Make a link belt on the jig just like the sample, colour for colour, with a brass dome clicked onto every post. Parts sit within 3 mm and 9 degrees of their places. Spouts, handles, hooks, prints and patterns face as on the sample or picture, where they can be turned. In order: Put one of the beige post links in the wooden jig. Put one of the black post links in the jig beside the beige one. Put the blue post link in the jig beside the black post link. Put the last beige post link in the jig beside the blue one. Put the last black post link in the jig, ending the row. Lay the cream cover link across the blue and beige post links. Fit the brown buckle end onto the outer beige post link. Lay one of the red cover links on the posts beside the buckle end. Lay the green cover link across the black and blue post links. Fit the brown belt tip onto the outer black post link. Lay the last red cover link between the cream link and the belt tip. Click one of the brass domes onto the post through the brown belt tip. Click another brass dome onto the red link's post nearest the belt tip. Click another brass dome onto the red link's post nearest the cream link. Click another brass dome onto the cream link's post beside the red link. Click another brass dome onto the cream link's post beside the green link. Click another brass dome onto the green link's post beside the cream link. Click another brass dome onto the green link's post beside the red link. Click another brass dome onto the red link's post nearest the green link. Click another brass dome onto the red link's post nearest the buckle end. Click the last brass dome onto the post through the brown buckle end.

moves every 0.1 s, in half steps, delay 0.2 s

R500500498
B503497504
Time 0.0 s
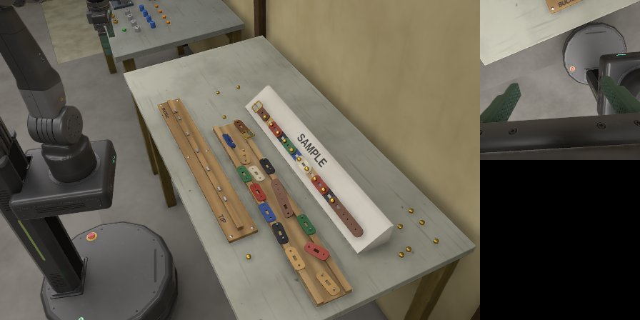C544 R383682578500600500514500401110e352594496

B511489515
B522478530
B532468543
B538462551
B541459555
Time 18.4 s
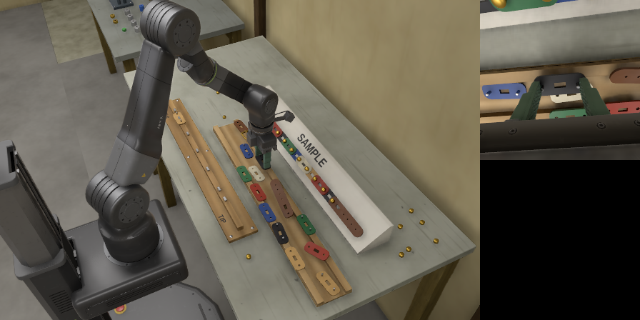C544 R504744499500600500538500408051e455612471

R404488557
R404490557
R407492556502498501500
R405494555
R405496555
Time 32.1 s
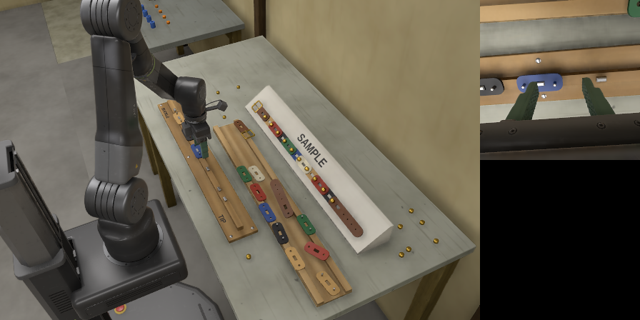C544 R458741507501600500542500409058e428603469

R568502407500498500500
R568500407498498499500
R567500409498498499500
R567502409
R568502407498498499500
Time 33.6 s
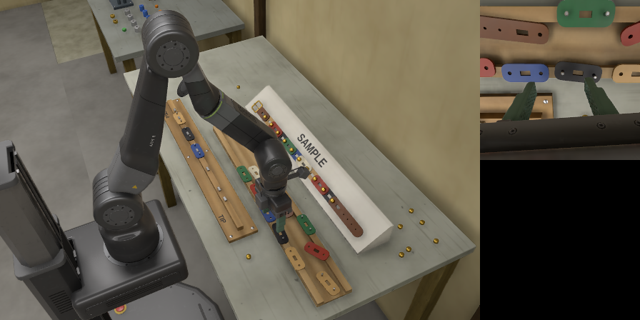C544 R512742434500600501547501412064e462606438

R566502411
R566506411498498499500
R566508411498498499500
R562508415498498499500
R554510425
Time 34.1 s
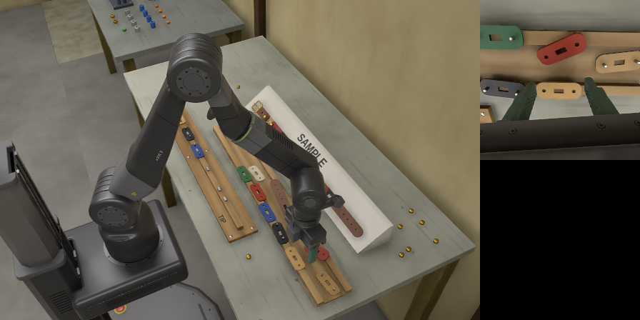C544 R530743410500600501548501412064e474613426

R537510448
R521510470
R507504488
R501500498501498498500
R497498501
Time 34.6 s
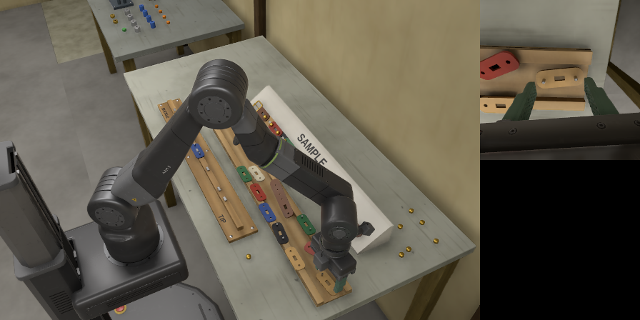C544 R543746393499600500549501413064e484620417

hold
R497500503
R495508507
R493516510498498499500
R494522508
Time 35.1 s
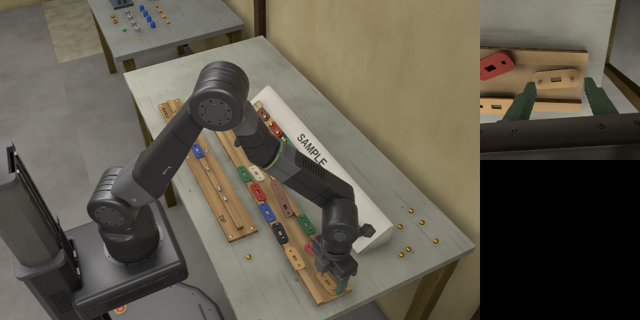C544 R543747392500600501550501413064e484621417

R497520503500498500500
R497512501
hold
hold
R497498501500500500460
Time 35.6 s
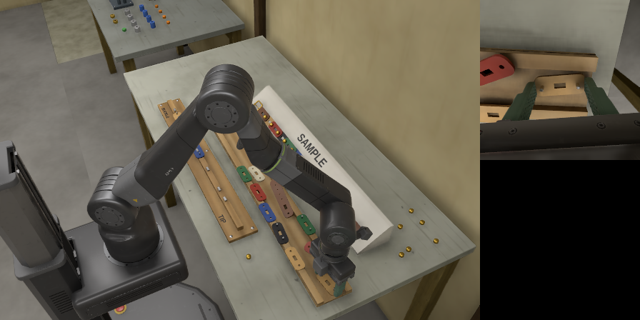C544 R543752393500600500551500414064e487623417

R498498499500500500460
R498498499500500500460
hold
R497498501500500500490
R497498501500500500490
R497496501500500500490
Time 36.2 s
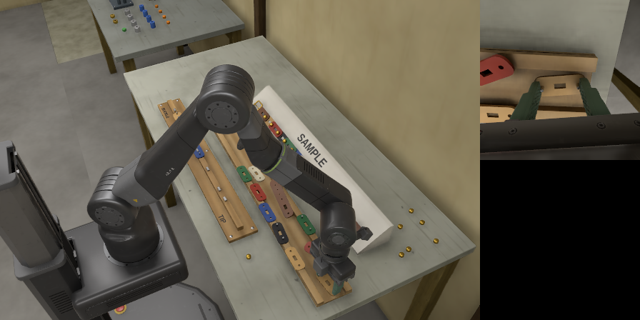C544 R543752393500600500551501414051e487623417

R497484501
R497472503
R494464504
R488466512
R473472532500502500500
R455480555
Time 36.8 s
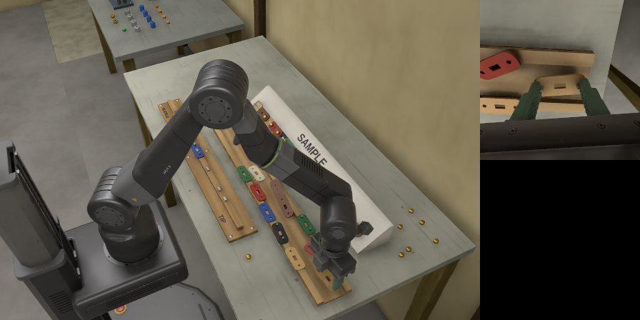C544 R542746394500600500551500414051e484620418

R438486574500502500500
R433488582500502500500
R429490585500502500500
R428494587500504500500
R428494587
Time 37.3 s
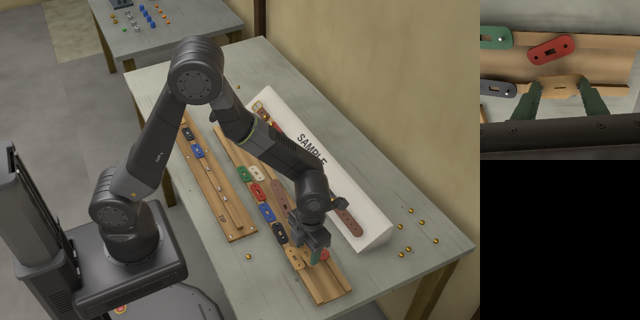C544 R529742411500600500549500413051e474612426

R429496585502502501500
R429496585502502501500
R429496585502502501500
R428496587502504501500
R428498587
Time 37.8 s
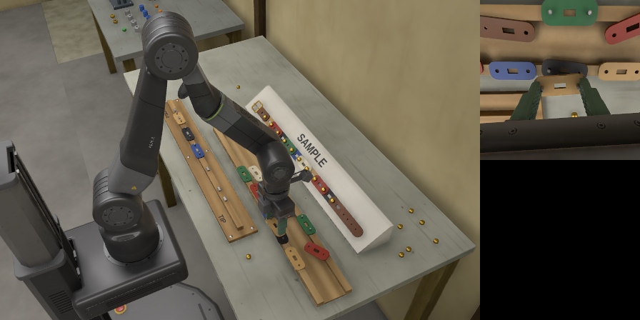C544 R510741434500600500547500412051e461605437

R429498585502502501500
R429498585502502501500
R431496586
R430498588502504501500
R430498588
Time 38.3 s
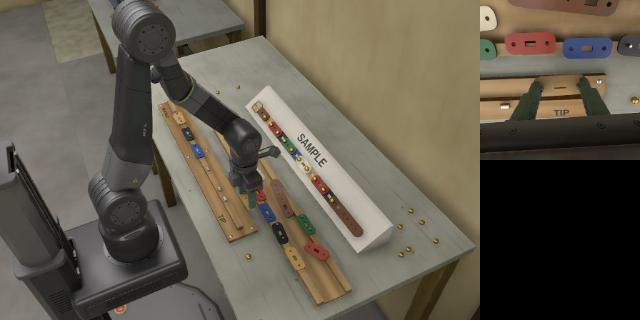C544 R491740457500600500545500411051e448601447

R431498586502502501500
R431496586502502501500
R431498586502504501500
R435502581
R444506572
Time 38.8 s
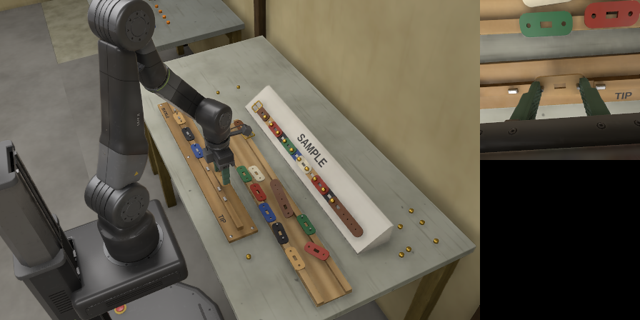C544 R473740480500600500542500409051e436600455

R462514549
R479516528501502503500
R493510510
R499504502500500500500
hold
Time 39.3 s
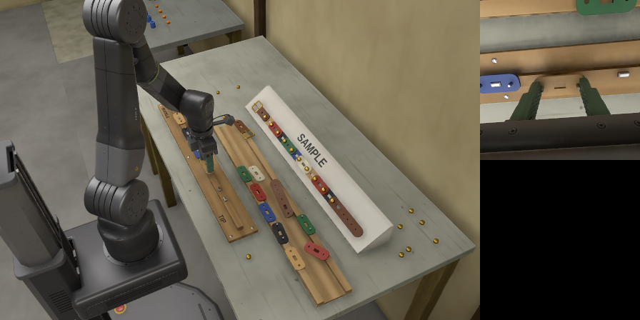C544 R462743494500600500541500409051e431602463

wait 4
R500498500
hold
hold
R501500498
R501502498
R501504498
R500510500498500499500
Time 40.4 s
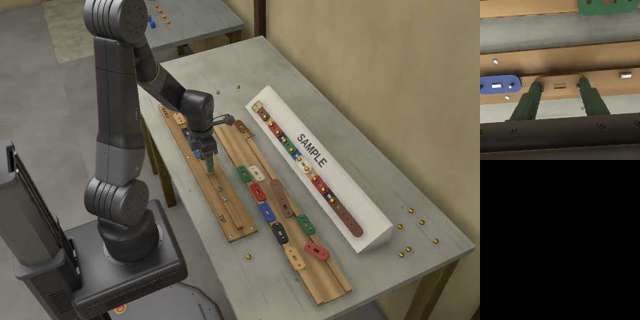C544 R462743494500600500541500409051e431602464

R500516500
R500518500
R499516497
R501512498
hold
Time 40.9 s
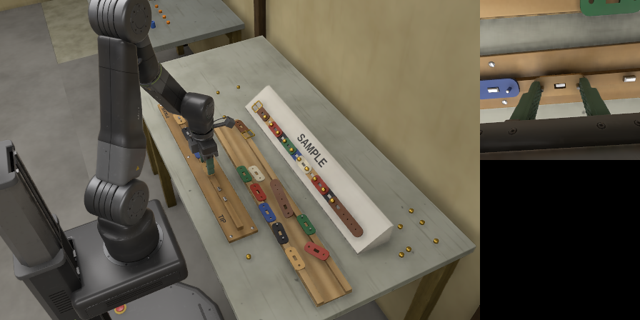C544 R462746494500600499541499409052e432604468

hold
hold
R501502498500500500510
R501502498500500500507
hold
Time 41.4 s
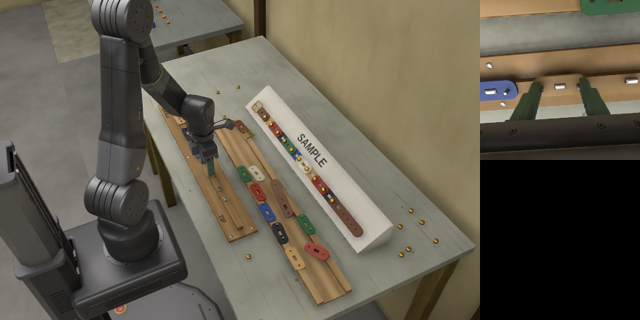C544 R462747494500600500541500409052e433604469

hold
hold
hold
R501494498
R501482498
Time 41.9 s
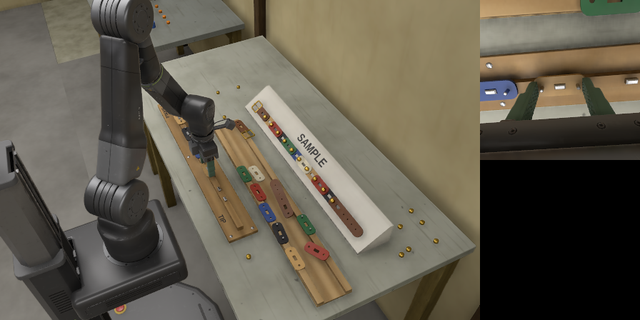C544 R462747494500600500541500409059e433604469

R510472487
R525470467501502498500
R544476443500504500505
R562488424500506500500
R573498416500506500500
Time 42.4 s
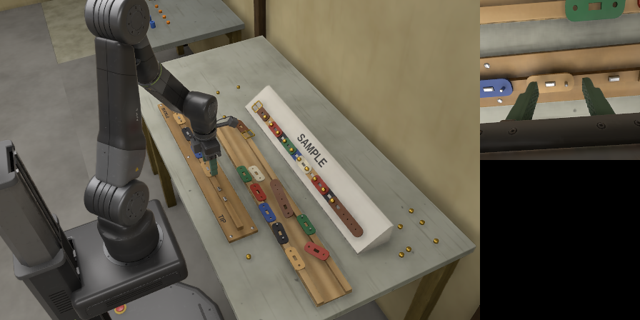C544 R466742489500600500540500408059e432602463

R574502412500506500500
R573502409498506499500
R573500409499506497500
R574500412499506497500
R574502412498506499500
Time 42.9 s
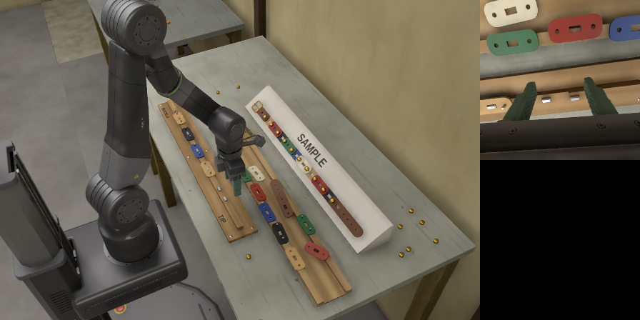C544 R485741467500600500535500406064e442601453

R575502410500506500500
R575502410500506500500
R572502413498506499500
R567502418498506499500
R555504432498506499500
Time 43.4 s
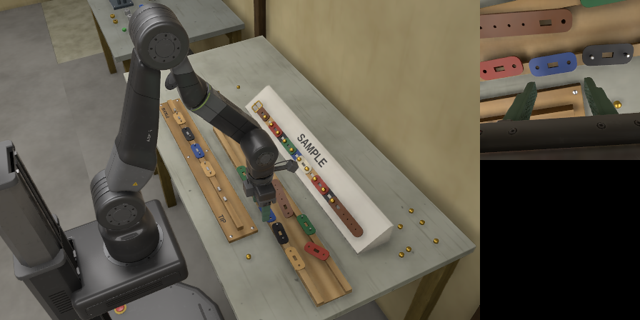C544 R505742443499600501530501405064e455604444

R537508453
R519508475
R508504492
R500500500
hold
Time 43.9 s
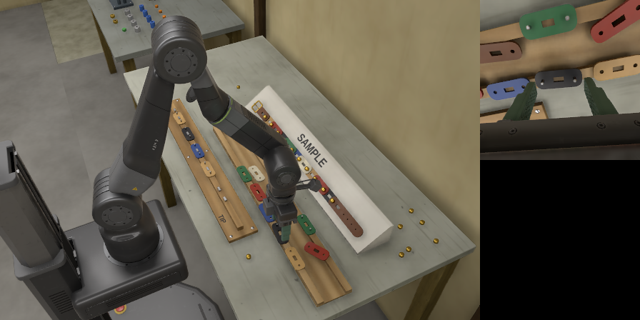C544 R515743430499600500527501404064e465607437

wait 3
R497498501
hold
hold
R497500501
hold
hold
R496510500
R495520502500498500500
R497522503
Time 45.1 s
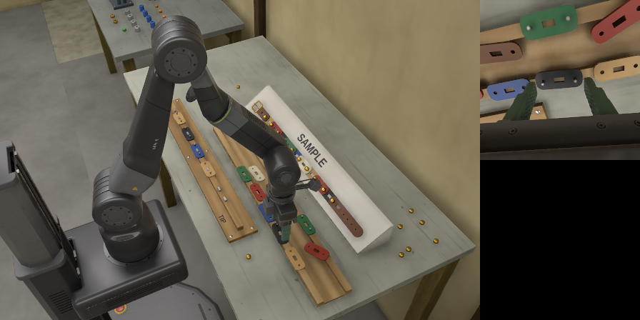C544 R515743431500600500527500404064e465607437

R497520501
R497512501
hold
hold
R498498499501500498460
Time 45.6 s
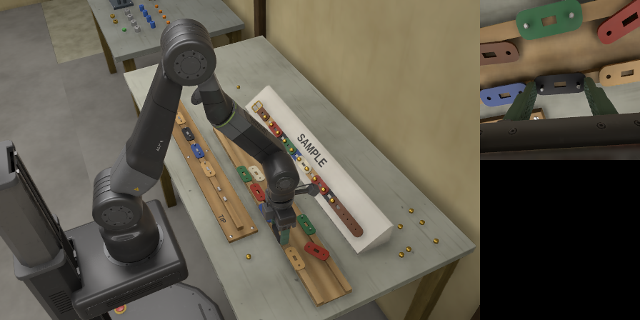C544 R515749431499600500528500404064e469610438

R498500499501500498460
R498500499500500500460
hold
R499498502500500500460
R497498501500500500490
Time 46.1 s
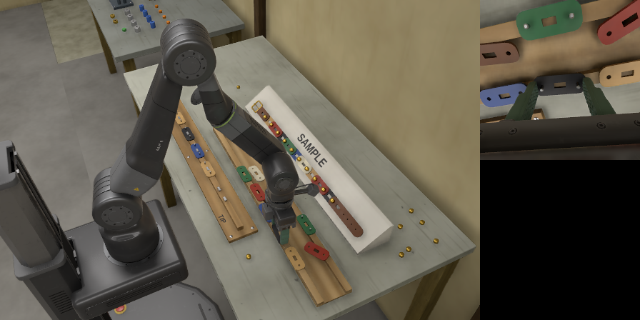C544 R515749431500600500528500404052e469610438

R498498499500500500490
R498490499500500500490
R497480503
R482474516500498500500
R465476531500496500500
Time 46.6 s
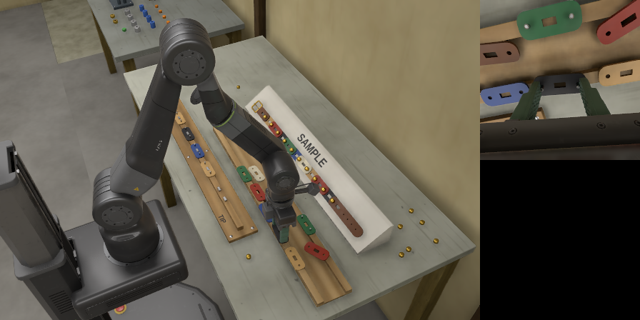C544 R515747431500600500528500404051e468609438

R447480549500496500500
R433484561500494500500
R425486568500494500500
R425488570502494501500
R425490568502492501500
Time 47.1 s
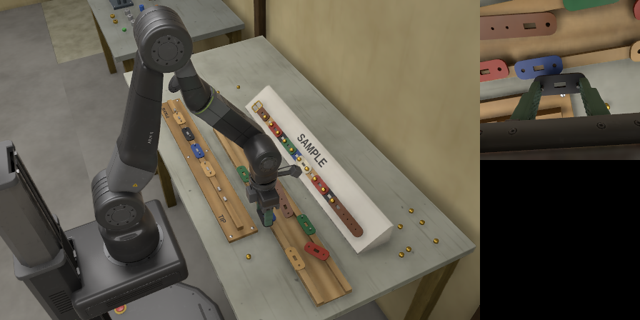C544 R503742443500600499531499405051e457604442

R425492568502492501500
R425494570502494501500
R425496568502494501500
R430502564502494501500
R439506557502494501500
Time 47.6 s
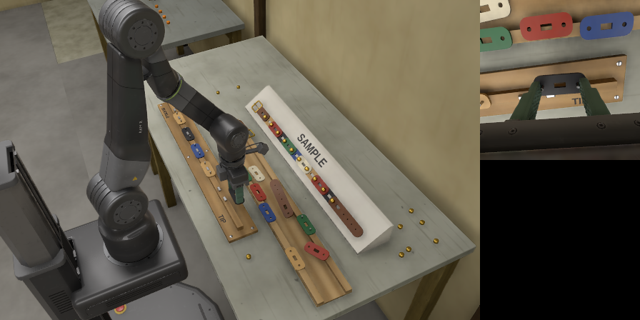C544 R483740461500600500537500407051e442600448

R459512539
R479516519
R492512508499498502500
R499504502500498500500
hold
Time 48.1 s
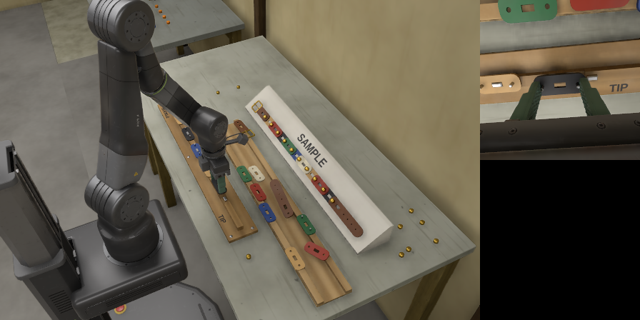C544 R471743472500600500540500409051e436600454

R499500497
hold
R498502499
R498506499
R499510497
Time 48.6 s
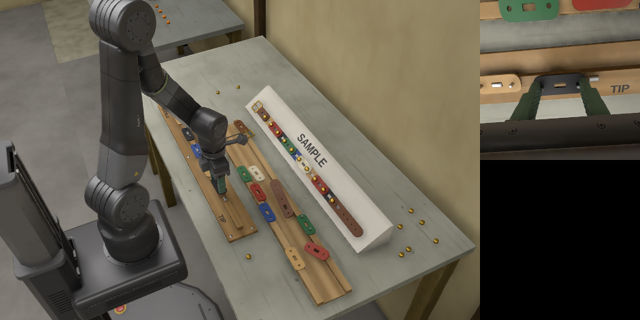C544 R471743472500600500541500409051e436600455

R501514498
R500518500
R500516500
R500510500
hold
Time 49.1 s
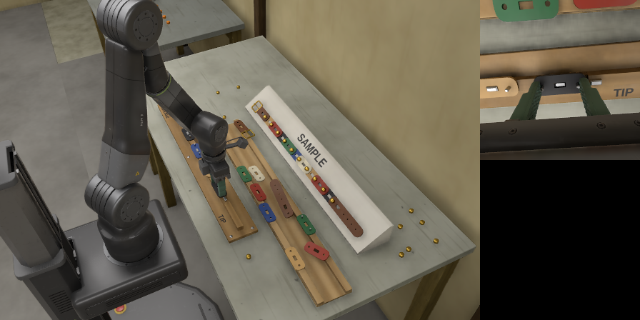C544 R471747472500600500541500409051e439602458

hold
R500500500
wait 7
R500500500500500500510
R500500500500500500507
hold
hold
R499498497
R499488497
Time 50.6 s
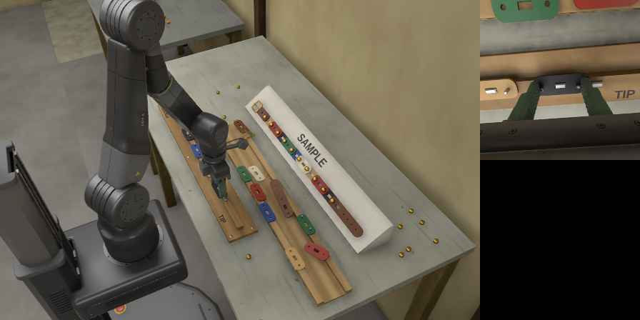C544 R471747472500600500541500409061e440602459

R501478498
R510470507
R525472517500500500526
R548486531500498500500
R565500543500496500500
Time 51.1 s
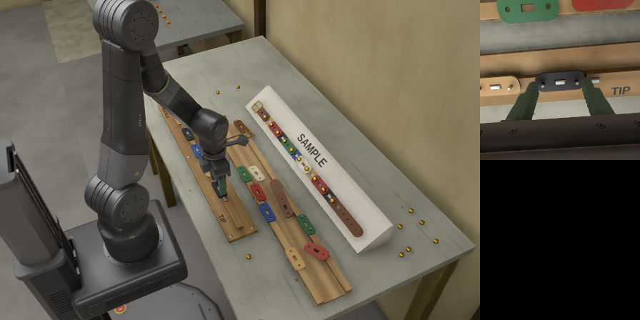C544 R472743472500600500541500409058e437600455

R576510552500496500500
R579512555500496500500
R574514551500496500500
R565514543500496500500
R545514528501496498500
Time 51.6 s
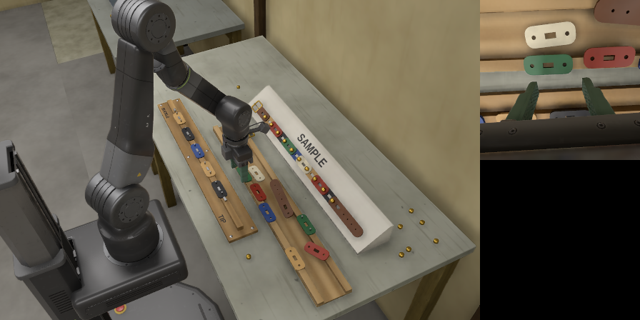C544 R489743484500600500544500410058e446605462

R523510516
R508504506
R502500501
hold
hold
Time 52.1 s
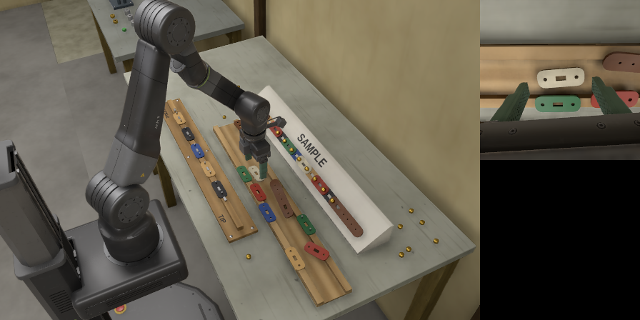C544 R500746491500600500546500411084e454610468

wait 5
R499498497
hold
hold
R499502497
R499512497
R499524497
R501528498
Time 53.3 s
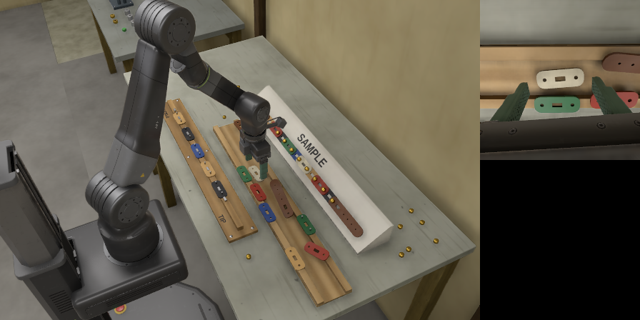C544 R500747491500600500546500411084e454610468

R501524498
R499514497
hold
hold
R498498499500500500460
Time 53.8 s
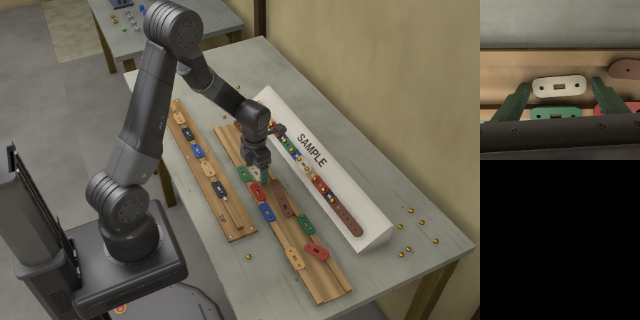C544 R500752491500600500546500411084e458614471

R498498499500500500460
R498500499500500500460
R498500499500500500460
R498498499500500500490
R498486499500500500490
R499474497500500500490
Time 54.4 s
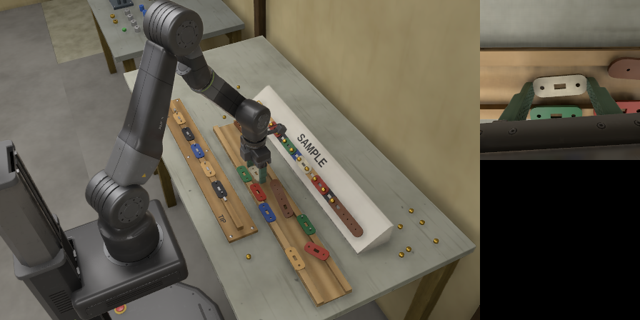C544 R500752491500600500546500411071e458614471

R496466498
R488466502
R463470510
R437478517500502500500
R416484525502504501500
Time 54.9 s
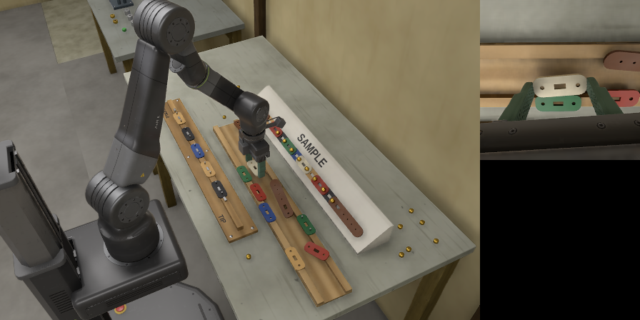C544 R499745492500600500546500411071e454610468

R402486530502504501500
R396488530
R396488530500504500500
R401492530
R411496525501502503500
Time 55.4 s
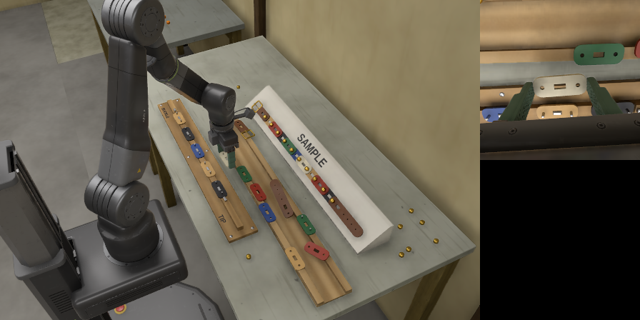C544 R474742499501600500543500410071e438605467

R438504517501502503500
R463508510
R485508505
R496502500
hold
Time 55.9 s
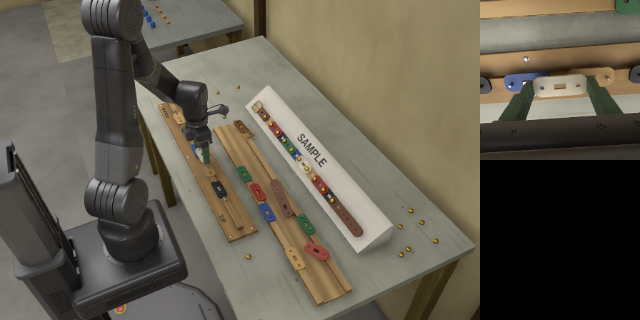C544 R457742505500600500542500409071e428603468

hold
hold
hold
R503500499
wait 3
R499502497
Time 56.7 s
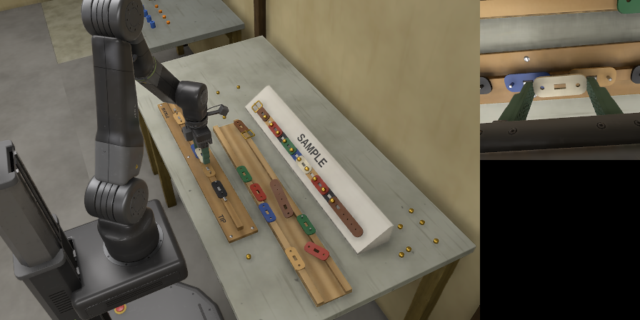C544 R457742505500600500542500409071e428603469

R499504497
R498510499
R498514499
R501516498
R501516498
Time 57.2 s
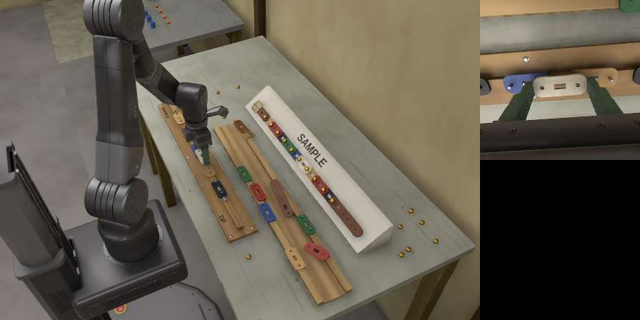C544 R457744505500600500542500409071e428604470

R499510497
R499504497
hold
hold
R501500498
hold
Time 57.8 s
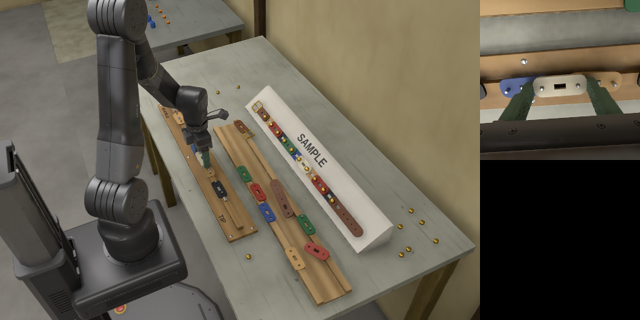C544 R457746505500600500542500409071e429605473

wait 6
R501500498500500500510
R501500498500500500507
hold
hold
hold
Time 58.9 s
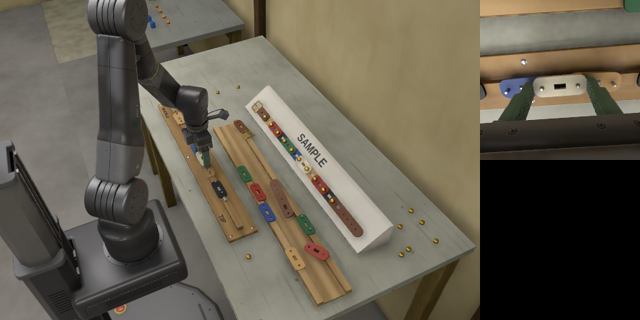C544 R457746505500600500541500409071e429605473

hold
R499496497
R499486497
R500478500503502499500
R508476508503510499500
R515480517500520500465
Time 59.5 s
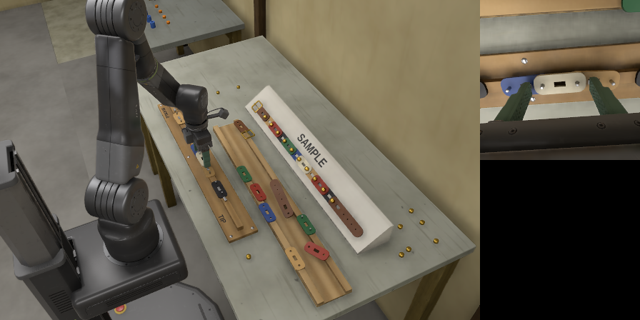C544 R457745505500600500541500409078e429605472

R522488529500530500500
R526494535500536500500
R527500538500538500500
R529500538500538500500
R530500537500538500500
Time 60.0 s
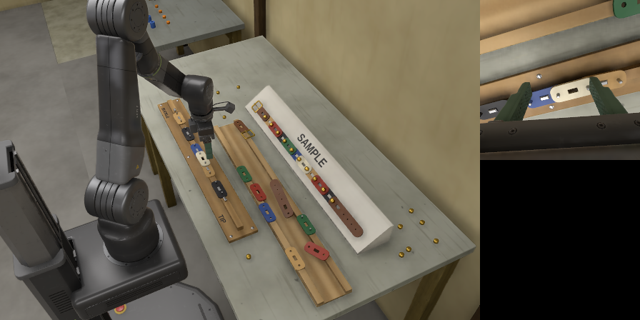C544 R462741512500600500518500402072e430605471

R530502537502540501500
R527502538502540501500
R527500538500538500500
R528500536500538500500
R528500536500540500500
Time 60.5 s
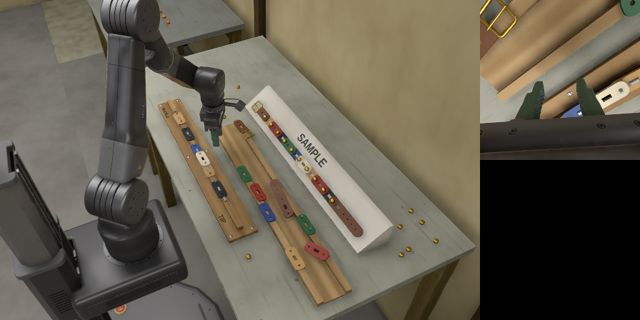C544 R470742522500600500482500402043e434609478

R528502536500540500500
R527502538503538499500
R527500538503538499500
R528498536500538500500
R528500536500540500500
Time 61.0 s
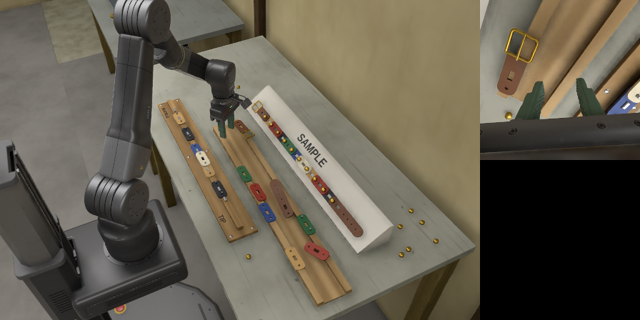C544 R478743533500600500448500415043e439614484

R530502537500540500500
R528502536500538500500
R526500535500536500500
R519498527503530499500
R513498516503520499500
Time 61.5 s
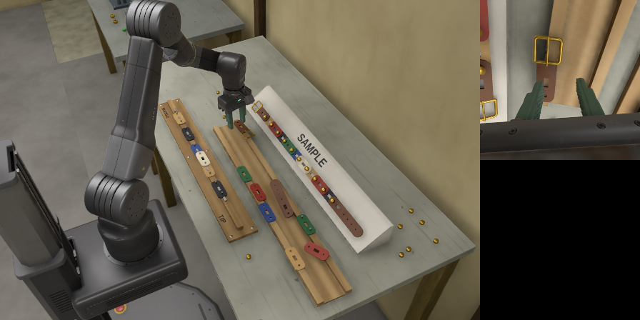C544 R486743543500600499421499439043e443620491

R506498507
R502498501500502500500
hold
hold
hold
